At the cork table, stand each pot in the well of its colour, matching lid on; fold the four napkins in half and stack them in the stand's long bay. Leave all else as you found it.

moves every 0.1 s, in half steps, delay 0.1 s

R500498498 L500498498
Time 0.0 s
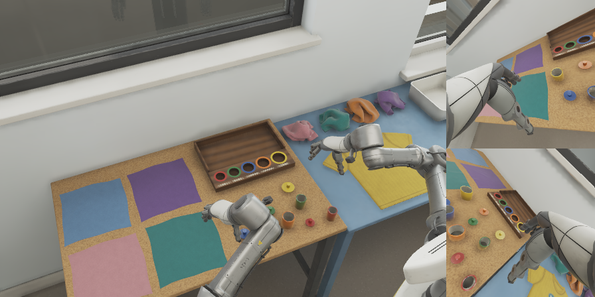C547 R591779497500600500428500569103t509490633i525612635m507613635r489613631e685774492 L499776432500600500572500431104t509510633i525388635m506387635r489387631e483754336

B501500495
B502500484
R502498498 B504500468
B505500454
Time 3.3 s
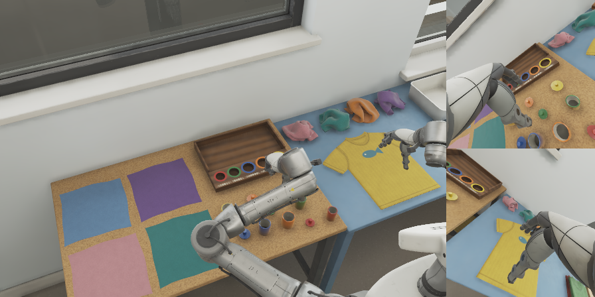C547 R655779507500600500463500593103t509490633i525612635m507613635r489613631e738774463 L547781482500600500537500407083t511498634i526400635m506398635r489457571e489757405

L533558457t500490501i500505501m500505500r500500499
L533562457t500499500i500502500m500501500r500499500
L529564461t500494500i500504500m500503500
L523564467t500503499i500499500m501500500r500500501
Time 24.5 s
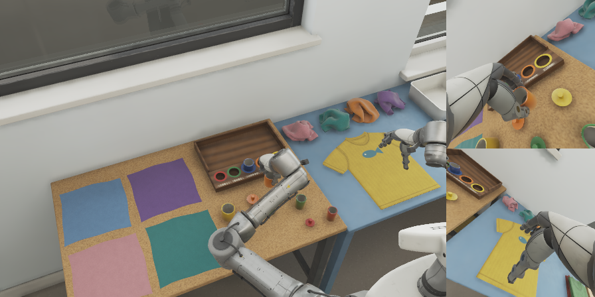C547 R655779507500600500463500593103t509490633i525612635m507613635r489613631e738774463 L543806508500600498537499407041t514478634i526421635m507421635r489453560e502781415

L488500582t500483497
L490500582t500483497
L490498578t500483496i499508499
L492502568t500483496
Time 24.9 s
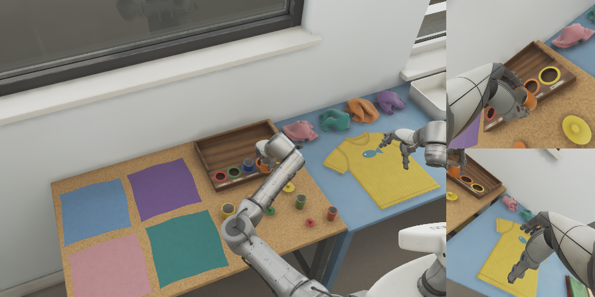C547 R655779507500600500463500593103t509490633i525612635m507613635r489613631e738774463 L541806526500600498537498407041t514478634i526421635m507421635r489453560e512777425

L493512546t500483496
L495520526t500484497
L496522512t500484497
L498518504t500484497
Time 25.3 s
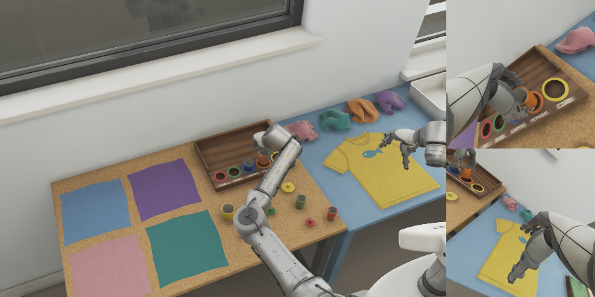C547 R655779507500600500463500593103t509490633i525612635m507613635r489613631e738774463 L539809538500600499537499407041t514478634i526421636m507421635r489453560e521775431

Lt500484496
Lt500483496
Lt500483497
Lt500484497
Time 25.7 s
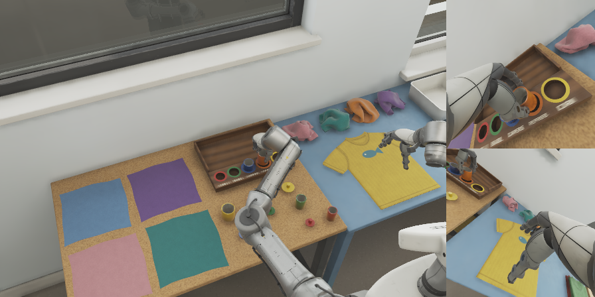C547 R655779507500600500463500593103t509490633i525612635m507613635r489613631e738774463 L539811539500600500537500407041t514478634i526421636m507421635r489453560e522776431

L500500498t500484497
L500502498t500484497
L500504498t500483497
L500506498t500483497
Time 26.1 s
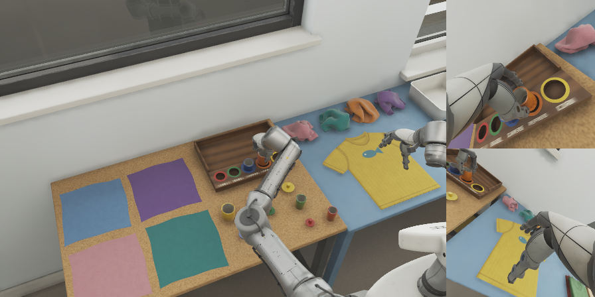C547 R655779507500600500463500593103t509490633i525612635m507613635r489613631e738774463 L539812539500600500537500407041t514478634i526421636m507421635r489453560e522776431

L502508496t500483496
L500508496t500484496
L500508496t500484496
L500508496t500484497
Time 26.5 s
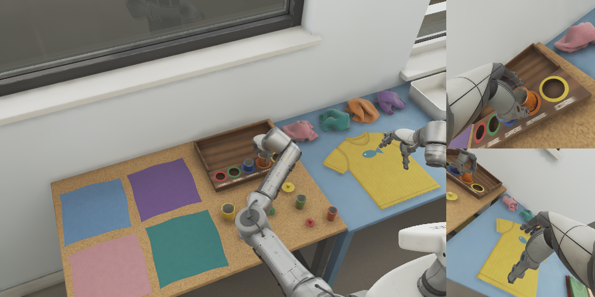C547 R655779507500600500463500593103t509490633i525612635m507613635r489613631e738774463 L539814539500600500537500407041t514478634i526421636m507421635r489453560e522778431

L500508498t500484497
L498508498t500484497
L498508496t500483497
L500508496t500483497
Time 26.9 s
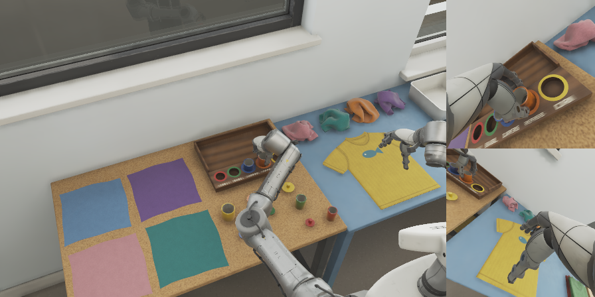C547 R655779507500600500463500593103t509490633i525612635m507613635r489613631e738774463 L539816539500600500537500407041t514478634i526421636m507421635r489453560e522779430

L500508498t500484497
L500508498t500484497
L498508496t500484496
L498506496t499484496
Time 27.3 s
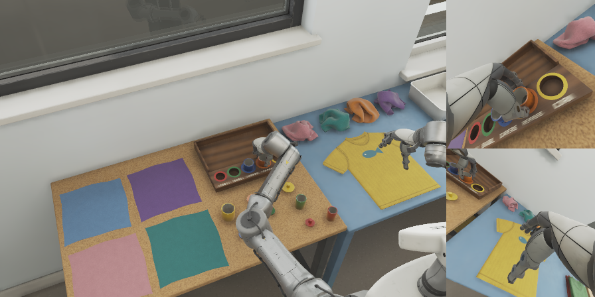C547 R655779507500600500463500593103t509490633i525612635m507613635r489613631e738774463 L539818539500600500537500407041t514478634i526421636m507421635r489453560e523780430

L498508496t499484497
Lt499484497
L498498498500500500500t499484497
Lt499484497
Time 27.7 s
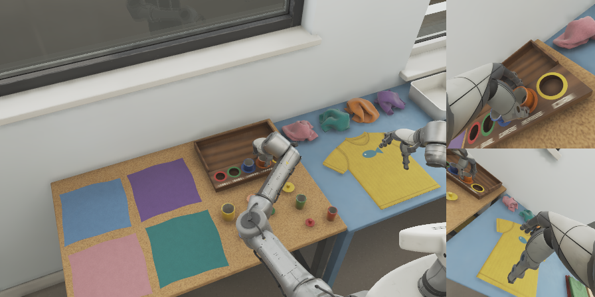C547 R655779507500600500463500593103t509490633i525612635m507613635r489613631e738774463 L539818539500600500537500407041t514478634i526421636m507421635r489453560e522780430

Lt499483497
Lt499483497
Lt499483497
Lt499483496
Lt499485497m500507498
L498500496t500493499i500503499m500503499
Lt500501500i500499500m500499500
hold
Lt500501500
Lt500501500i500499500m500499500
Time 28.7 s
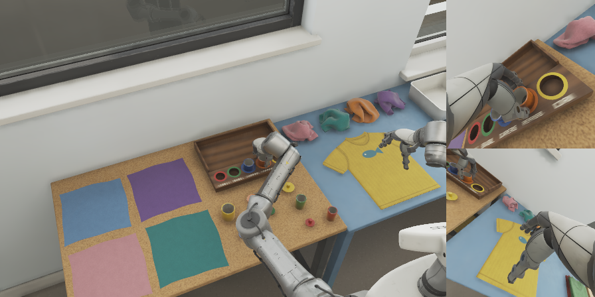C547 R655779507500600500463500593103t509490633i525612635m507613635r489613631e738774463 L539818539500600500537500407044t514480634i526419636m507420635r489453560e522780430

Lt500502500i500498500m500498500
L500498496t499505500i500494500m500494500r500501502
Lt499508500i500492500m500492500r500502505
Lt499506500r500501506
Lr500501506
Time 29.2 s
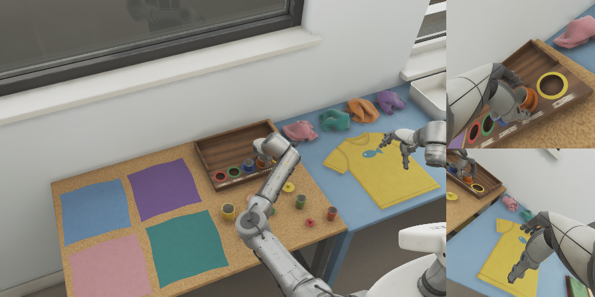C547 R655779507500600500463500593103t509490633i525612635m507613635r489613631e738774463 L539819539500600500537500407055t513485634i526414636m507414635r489454562e522781430

Lr500501505
Lm500499500r500502504
Lr500501503
hold
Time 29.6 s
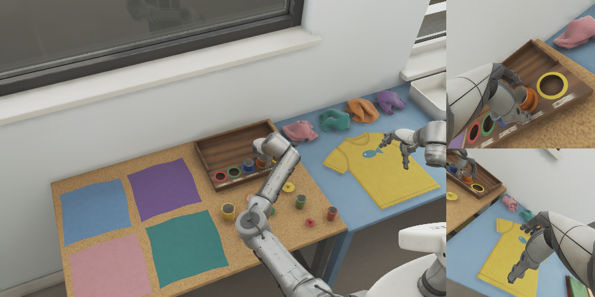C547 R655779507500600500463500593103t509490633i525612635m507613635r489613631e738774463 L539819539500600500537500407061t512488634i526411636m507411635r489456570e522781430

hold
L500488498t500502500i499498500m500498500
L500478498t499505500i499494500m500494500
L498464496t499506500i500494500m500494500
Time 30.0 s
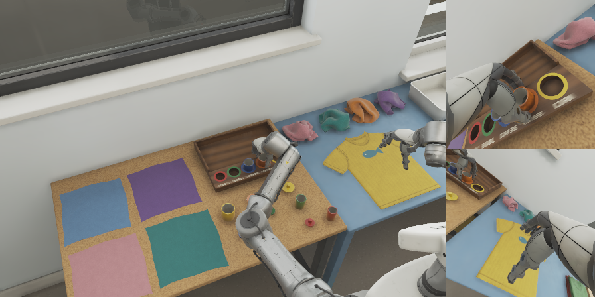C547 R655779507500600500463500593103t509490633i525612635m507613635r489613631e738774463 L539817539500600500537500407063t512489634i526409636m507409635r489456571e522780430

L498452494500500498500
L494446488
L487448476
L473464455
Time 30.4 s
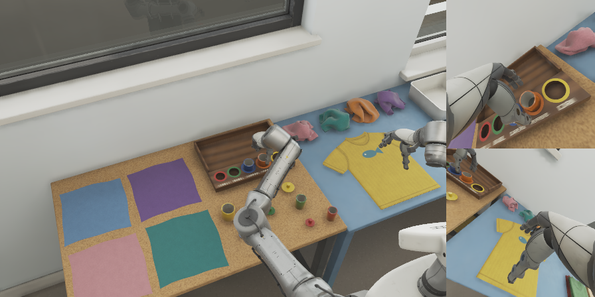C547 R655779507500600500463500593103t509490633i525612635m507613635r489613631e738774463 L539808538500600500537500407073t511494634i526404636m507404635r489456571e521776430

L460484435
L454496425e433514448
L454500423
L454502421
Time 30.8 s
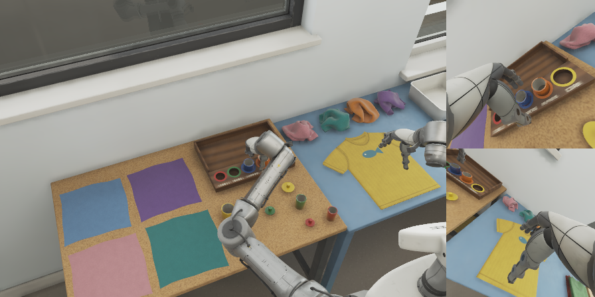C547 R654779507500600500463500593103t509490633i525612635m507613635r489613631e738774463 L530804524500600501537501407074t511494634i526404636m507404635r489456571e508777422

L452502421
L452502419
L452502419
L452502421
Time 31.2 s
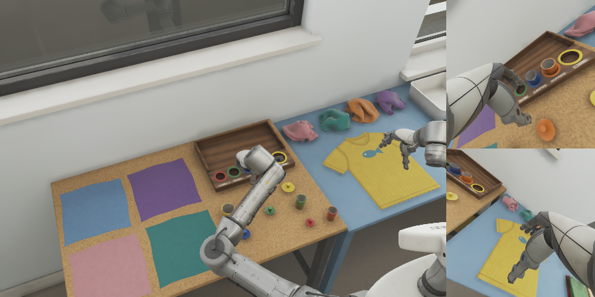C547 R655779507500600500463500593103t509490633i525612635m507613635r489613631e738774462 L520805508500600501537501407074t511494634i526404636m507404635r489456571e495781408

L452502421
L454502421e456496429
L454502421
L456506427
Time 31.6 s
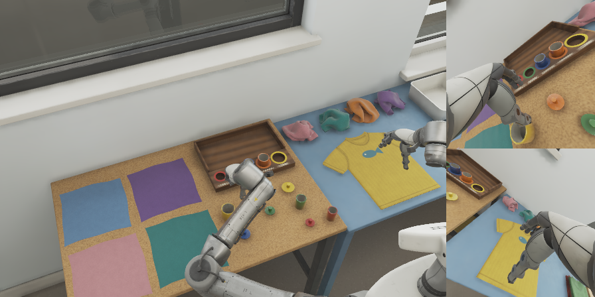C547 R655779507500600500463500593103t509490633i525612635m507613635r489613631e738774462 L510805491500600501537501407074t511494634i526404636m507404635r489456571e484782392

L460512435
L471524451
L481532468
L488530480
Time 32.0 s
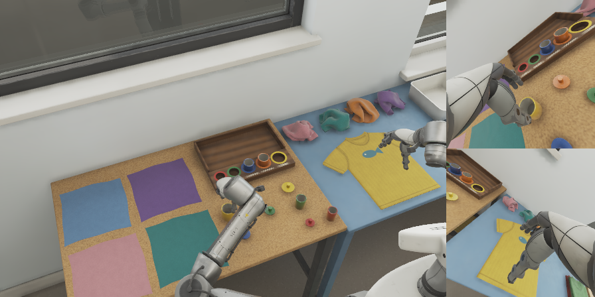C547 R654779507500600500463500593103t509490633i525612635m507613635r489613631e738774462 L503809479500600501537500407074t511494634i526404636m507404635r489456571e478783377

L494520488
L498510494
hold
hold
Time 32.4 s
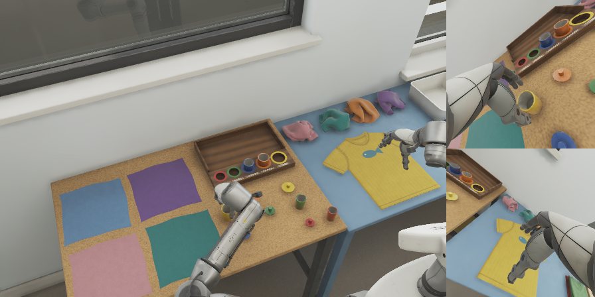C547 R654779507500600500463500593103t509490633i525612635m507613635r489613631e738774463 L502813477501600500537500407074t511494634i526404636m507404635r489456571e477785373

L500498498
Lt500498500i500501500m500502500
L500502498t500497500m500501500
L500508498t500492500i500503500m500504500r500500499
L500516498t500498500m500502500r500500501
L502520498t500496500i500502500m500503500r499500500
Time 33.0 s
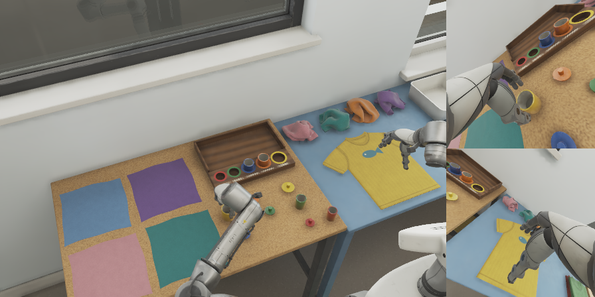C547 R654779507500600500463500593103t509490633i525612635m507613635r489613631e738774463 L501815477501600500537500407066t512489634i526406636m507407635r489456571e478785373

L502522498t500502500m500500501r500500501
L500522498
L500518498m500499500
L502512500
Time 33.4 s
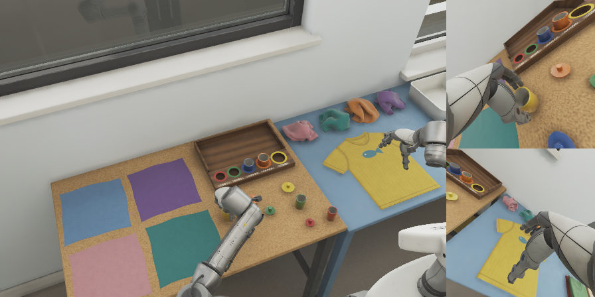C547 R654779507500600500463500593103t509490633i525612635m507613635r489613631e738774463 L501820477501600500537500407066t512490634i526407636m507407636r489457572e478788372

hold
L500500498
hold
hold
Lt500498500i500501500m500502500
